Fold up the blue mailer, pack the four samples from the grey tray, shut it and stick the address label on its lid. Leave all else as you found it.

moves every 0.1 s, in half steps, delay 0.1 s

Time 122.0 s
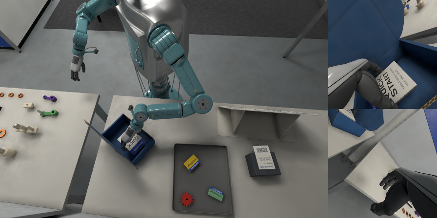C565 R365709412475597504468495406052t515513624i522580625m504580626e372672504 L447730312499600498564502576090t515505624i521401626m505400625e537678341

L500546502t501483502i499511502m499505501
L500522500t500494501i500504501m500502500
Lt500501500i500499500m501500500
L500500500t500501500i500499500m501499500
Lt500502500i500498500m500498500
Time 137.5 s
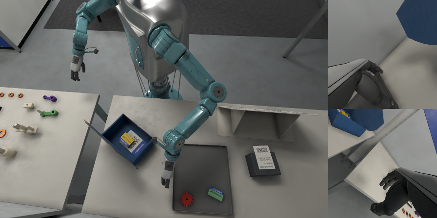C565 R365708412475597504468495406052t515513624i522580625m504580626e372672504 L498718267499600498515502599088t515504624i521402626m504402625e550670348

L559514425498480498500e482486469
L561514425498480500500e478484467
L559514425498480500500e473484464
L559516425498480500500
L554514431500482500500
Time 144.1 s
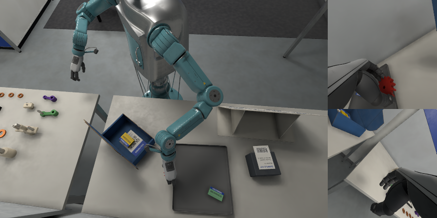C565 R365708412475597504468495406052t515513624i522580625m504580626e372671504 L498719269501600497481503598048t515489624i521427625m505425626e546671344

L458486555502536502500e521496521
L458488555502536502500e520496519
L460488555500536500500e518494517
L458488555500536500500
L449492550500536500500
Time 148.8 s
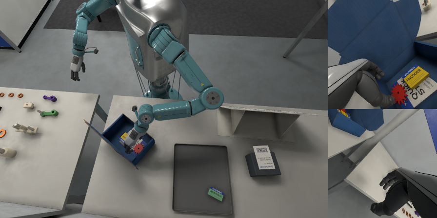C565 R365709412475597504468495406052t515513624i522580625m504580626e372671504 L456714304499600498563502577060t515491624i521416626m504416625e545662338

L564502458499466504500t500515500i500485500m500485500
L564500458497466504500
L562500458497466504500
L564502458499466504500e518512531
L564502458499468504500
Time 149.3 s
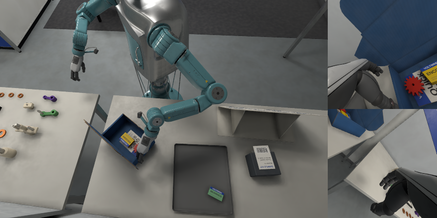C565 R365708412475597504468495405052t515513624i522580625m504580626e372671504 L472715293495600496537505593091t515506624i521400626m504400625e552668348

L562500460497468504500
L564502460497466504500
L568506461499464504500
L570510461499464504500
L570510461497464504500e504510517
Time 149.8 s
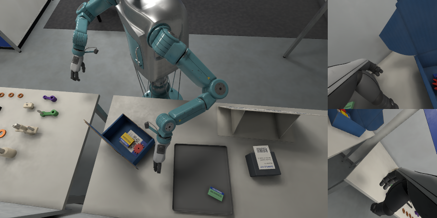C565 R365708412475597504468495406052t515513624i522580625m504580626e373671504 L488715284493600494510507599091t515506624i521400626m504400625e554672354

L572508461497462504500
L572508461497464504500
L570508461499464504500
L570508461499464504500
L570508461497464504500
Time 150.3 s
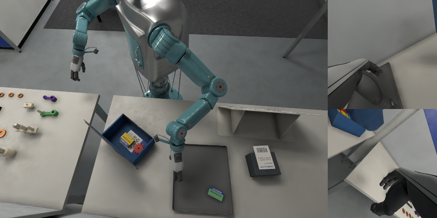C565 R365708412475597504468495406052t515513624i522580625m504580626e373671504 L508718272491599490473507596091t515506624i521400626m504400625e553676358

L570508461497464504500e493504493
L568508461499464504500e492502487
L570508461497464504500e488502484
L570508461497464504500e486502482
L570508461497464504500
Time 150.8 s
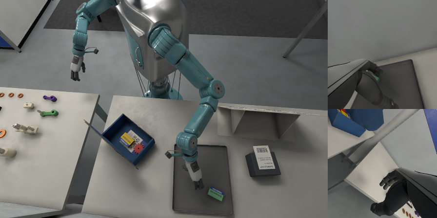C565 R365708411475597504468495405052t515513624i522580625m504580626e372671504 L527720262491599486443506582091t515506624i521400626m504400625e550677355

L570508461499464504500
L570508461499464504500
L568508463497464504500
L568508463498464502500
L568508461498464502500
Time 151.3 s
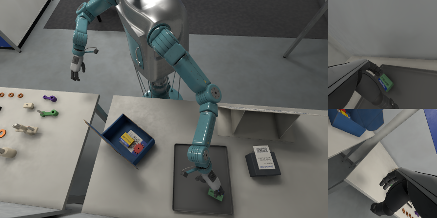C565 R365708412475597504468495406052t515513624i522580625m504580626e372672504 L545722252492598482419504559091t515506624i521400626m504400625e545675346

L564506462497466504500
L541504477498478502500
hold
L502500498
hold
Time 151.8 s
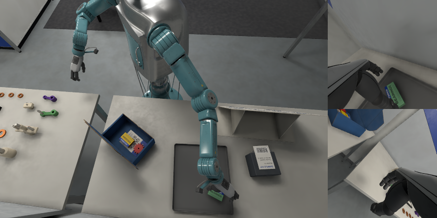C565 R365708412475597504468495406052t515513624i522580625m504580626e372672504 L556723246493598480409503542091t515506624i521400626m504400625e540673340

hold
L496528501500504500500t500501500m500499500
L494556503500506500500e492512503
L494558503
L498544502500502500500
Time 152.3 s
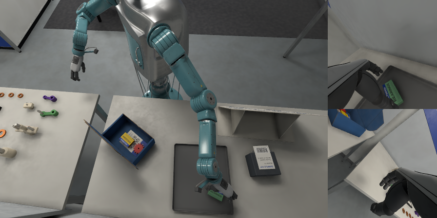C565 R365708412475597504468495406052t515513624i522580625m504580626e372672504 L556729246493598480410503544092t515507624i521400626m504400625e539674340

L500536500
L500534500
L500520500
L500508500
hold
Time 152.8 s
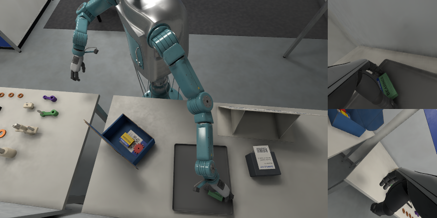C565 R365708412475597504468495406052t515513624i522580625m504580626e372672504 L555738246493598480411503545093t515507624i521400626m504399625e536676339

Lt500497500i500502500m500503500
Lt500492500i500507500m500509500
Lt500488500i500511499m500513500
Lt500489500i500510500m500513501
Lt500488500i500510500m500512501
Lt500488500i500512500m500512500
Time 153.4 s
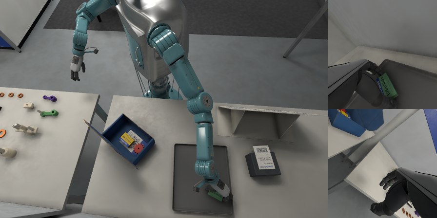C565 R365708412475597504468495406052t515513624i522580625m504580626e372672504 L555738246493598480411503545072t515497624i521411625m504410625e536676339

Lt500501500i500499500m500512500
Lt501493500i500502500m500501500
Lt501484500i500506500m500501500
Lt501475498i500512499m500503499
Lt501478498
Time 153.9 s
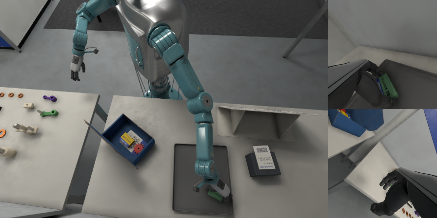C565 R365708412475597504468495406052t515513624i522580625m504580626e372672504 L555738246494598480411504545066t515495624i521414626m504414625e536676339

Lt500478498i500513499m500507499
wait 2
L500502500
L500492500
L500476500
L500444500
L500422500
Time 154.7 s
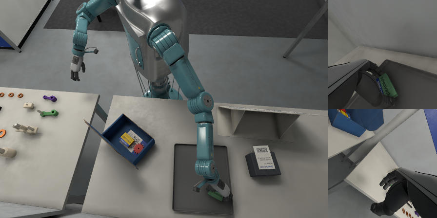C565 R365708411475597504468495406052t515513624i522580625m504580626e372672504 L555735246493598480411503545065t515493624i521414625m504413625e538675340

L500442500
L500478500
hold
hold
L467494520500514500500
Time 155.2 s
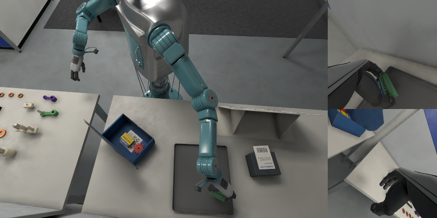C565 R365708411475597504468495406052t515513624i522580625m504580626e372672504 L555725246493598480411503545065t515493624i521414625m504413625e541673341

L432490539500530500500e534520547
L419488550500536500500e537520553
L417486549502536500500e530514546
L417486547502536500500e523512541
L417486547500538502500e519508537
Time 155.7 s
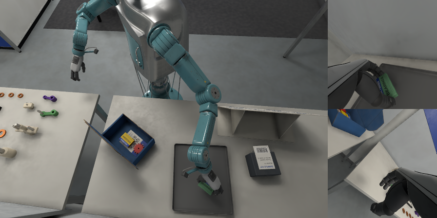C565 R365708412475597504468495406052t515513624i522580625m504580626e372672504 L538722256489598483425503567065t515493624i521414625m504413625e548678353

L417488549500538502500e518506531
L417488549502536500500e515502524
L415488549502536500500e512500518
L415486547502536502500t502479498e510498514
L417488549502538502500e507498509
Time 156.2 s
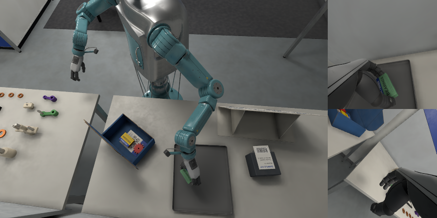C565 R365708411475597504468495406052t515513624i522580625m504580626e372671504 L518719268484598487448503585065t515493624i521414625m504413625e551678358

L417488547502538500500e505496505
L417488547500536500500e504494499
L417488547500536500500e503492494
L417486547502536502500e499492490
L415486547502536502500e496494485
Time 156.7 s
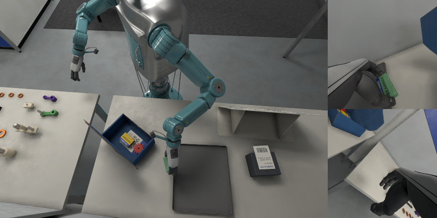C565 R365708412475597504468495406052t515513624i522580625m504580626e372671504 L494716282481598493482503598065t515493624i521414625m504413625e553677358

L414492555502536502500e494496483
L411496563500534500500e491496481
L410498567500534500500e485496476
L410500567500534500500e482498471
L412500567502534500500e476498467
